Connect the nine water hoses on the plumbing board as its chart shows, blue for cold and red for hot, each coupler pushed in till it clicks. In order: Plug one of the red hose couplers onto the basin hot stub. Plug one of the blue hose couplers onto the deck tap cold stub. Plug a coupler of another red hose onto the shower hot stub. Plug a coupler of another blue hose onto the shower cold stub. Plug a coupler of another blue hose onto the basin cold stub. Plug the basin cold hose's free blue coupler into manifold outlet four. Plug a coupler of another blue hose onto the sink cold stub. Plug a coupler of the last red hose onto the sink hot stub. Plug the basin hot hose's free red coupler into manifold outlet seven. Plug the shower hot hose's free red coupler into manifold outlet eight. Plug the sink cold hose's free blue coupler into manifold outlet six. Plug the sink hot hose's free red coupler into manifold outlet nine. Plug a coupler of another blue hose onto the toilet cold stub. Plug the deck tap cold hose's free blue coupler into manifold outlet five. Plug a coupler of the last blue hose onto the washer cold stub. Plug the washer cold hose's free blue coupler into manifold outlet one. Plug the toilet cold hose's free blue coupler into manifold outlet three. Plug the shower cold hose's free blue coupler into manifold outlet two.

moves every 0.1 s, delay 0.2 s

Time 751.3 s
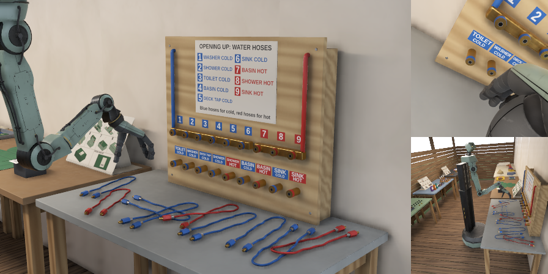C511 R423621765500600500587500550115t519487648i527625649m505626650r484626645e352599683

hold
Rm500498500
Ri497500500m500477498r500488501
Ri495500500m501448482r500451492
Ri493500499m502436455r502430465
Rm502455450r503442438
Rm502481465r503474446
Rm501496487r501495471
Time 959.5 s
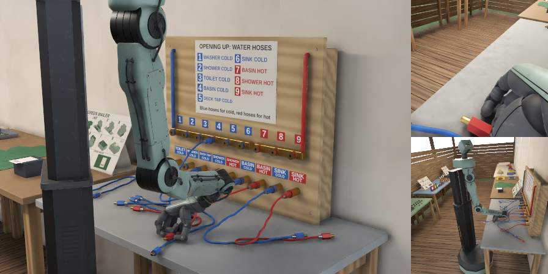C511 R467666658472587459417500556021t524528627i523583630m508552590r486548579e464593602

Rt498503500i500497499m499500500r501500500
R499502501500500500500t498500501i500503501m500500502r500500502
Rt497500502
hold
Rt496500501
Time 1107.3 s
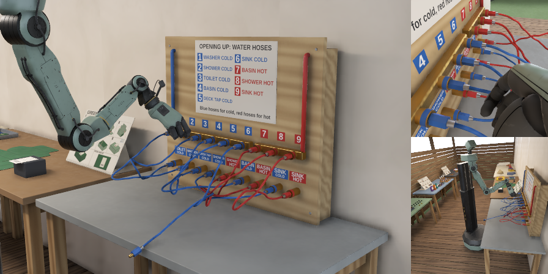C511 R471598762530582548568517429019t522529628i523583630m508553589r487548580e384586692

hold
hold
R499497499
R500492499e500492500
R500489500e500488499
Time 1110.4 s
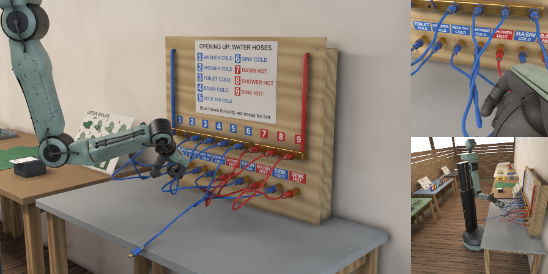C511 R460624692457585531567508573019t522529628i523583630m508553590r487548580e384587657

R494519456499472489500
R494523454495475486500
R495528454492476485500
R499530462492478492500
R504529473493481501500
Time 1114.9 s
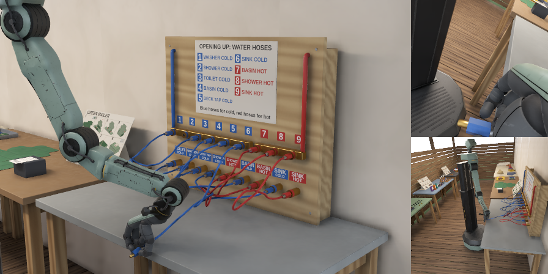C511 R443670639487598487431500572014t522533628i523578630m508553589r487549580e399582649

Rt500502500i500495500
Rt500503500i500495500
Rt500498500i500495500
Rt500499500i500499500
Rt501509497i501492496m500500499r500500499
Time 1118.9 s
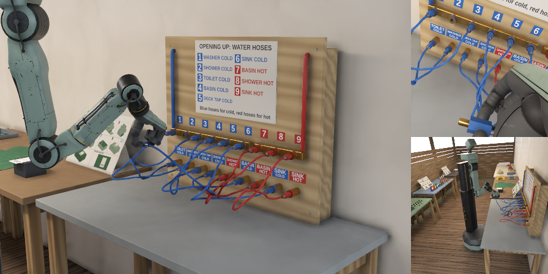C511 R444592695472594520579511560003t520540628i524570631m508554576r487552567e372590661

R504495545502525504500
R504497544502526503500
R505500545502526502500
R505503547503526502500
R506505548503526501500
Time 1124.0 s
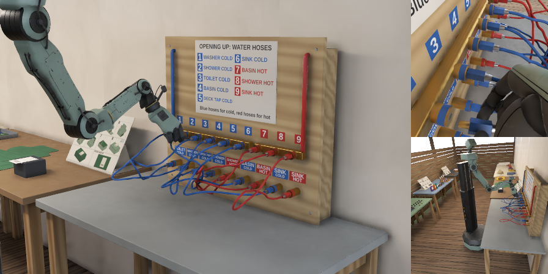C511 R466607784519584551566528430003t518540628i524570631m508554576r487552567e388576704

hold
hold
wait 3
R503500501
R506500502
R507499503
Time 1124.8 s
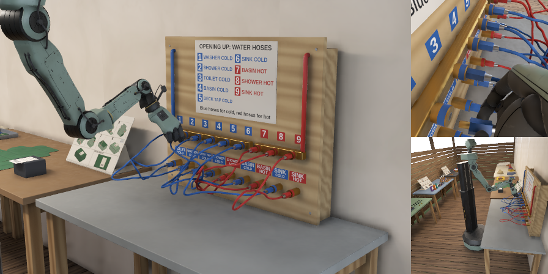C511 R467607784519584551566527430003t518540628i524570631m508554576r487552567e388576704

R506499503499500499500
R505499502
R503500503500501500500
R502500503500502501500
R502499503498503502500
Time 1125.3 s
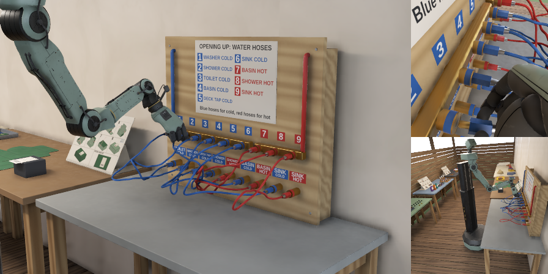C511 R470607785519584550566527430003t518540628i524570631m508554576r487552567e390574706

R501498504496505504500
R500497505495508506500
R500496506494509507500
R500496507494508507500
R500497506496506504500
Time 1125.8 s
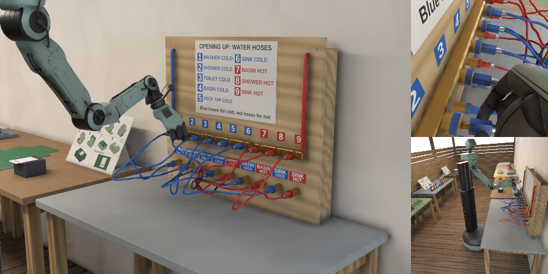C511 R470606786517589542556526421003t518540628i524570631m508554576r487552568e394568714

hold
hold
R502498506499497501500
R504497509498494502500
R504498510
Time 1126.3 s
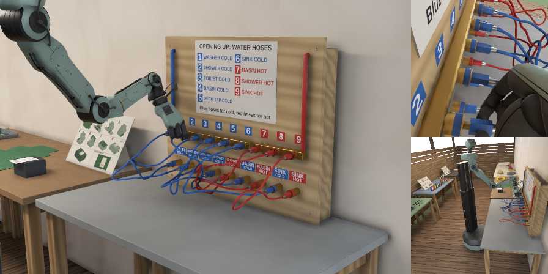C511 R470606787515591538552525418003t518540628i524570631m508554576r487552567e397564718

R504498512
R505497514
R506497516
R506497515
hold
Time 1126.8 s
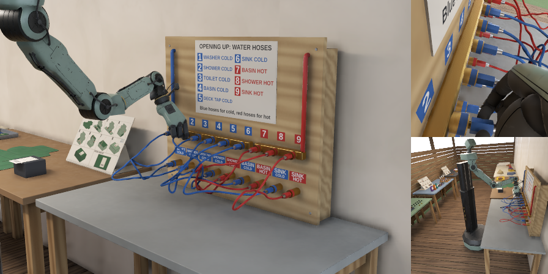C511 R471606789513592537554525419002t518542627i524571632m508554576r487552567e398561720

R504497511
hold
R504497510t508522488
R503499507t507514494i504482489m500499503r500499503
R501500503t506501499i501498496m500498508r500497507
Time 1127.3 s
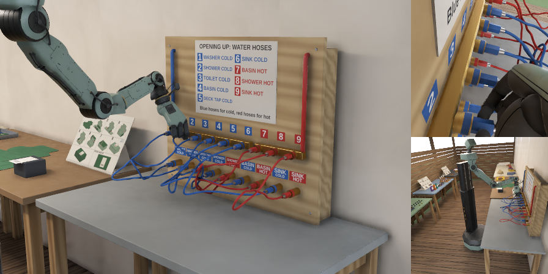C511 R471606789513592537553525419002t517542627i524572632m508554576r487552567e398561720

R502500502t505490501i499510498m500499508r500498507
R502500502t505488501i499512499m500500507r500499507
Rt503487502i499511500m500500507r500499509
R499500499t500495501i499504501r500499508
Rr500500506
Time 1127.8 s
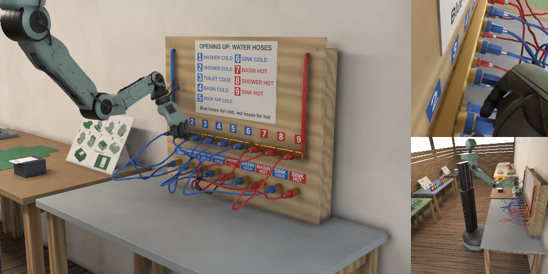C511 R472606790513592537554525420019t523530628i523584630m508552586r487549578e398562720

R499499498t499501500i500498500m499501502r500500499
R495491492m499501502
R489482484500499499500m500500501r500500497
R481481476500498498500
R476483472501497497500m500500499
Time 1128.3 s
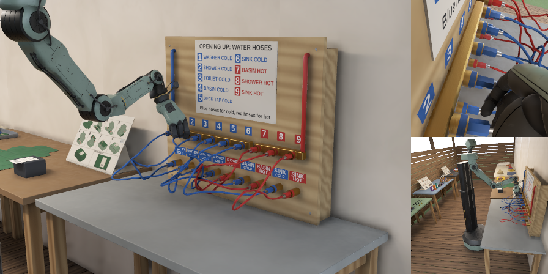C511 R469602786513592537555524420020t522529629i523583630m508553590r487548580e396565717

R473487470501497497500
R470491467501496497500
R466494465501495496500
R463497462502495495500
R460498459502495495500
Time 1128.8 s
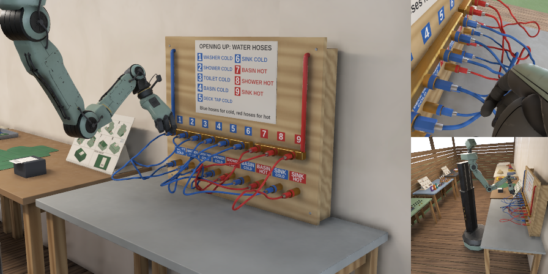C511 R454595769517590541562523425019t522529629i523583630m508553590r487548580e384579701

R459499457502495495500
R459500458502494495500
R461501459502494495500
R461501460503495495500
R462502462503495496500
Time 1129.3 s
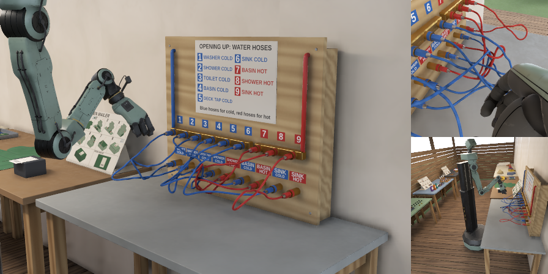C511 R433594746521586547572519433019t522529629i523583630m508553590r487548580e366589673

R464502463502496497500
R469502467500497499500
R475501474498500501500
R483501483
hold
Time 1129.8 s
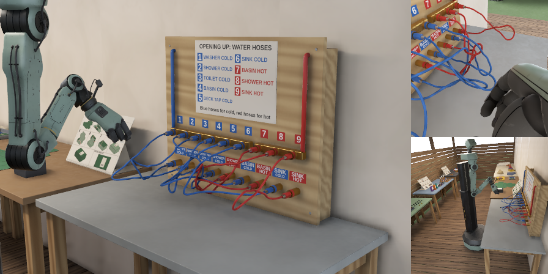C511 R415594728523584550576517437019t522529629i523583630m508553590r487548580e356589646

R499501499499500501500
hold
hold
hold
hold
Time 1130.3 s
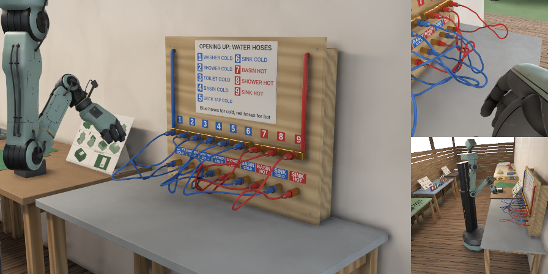C511 R413594726522584549575517437019t522529629i523583630m508553590r487548580e356589645

hold
hold
hold
hold
hold
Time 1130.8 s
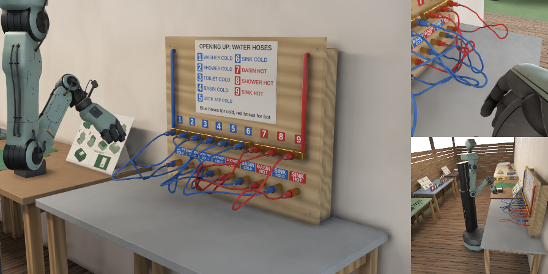C511 R413594726522584549575517437019t522529629i523583630m508553590r487548580e356589645

hold
hold
hold
hold
hold
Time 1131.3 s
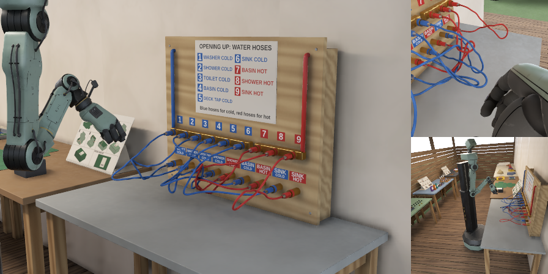C511 R413594726522584549575517437019t522529629i523583630m508553590r487548580e356589645

done
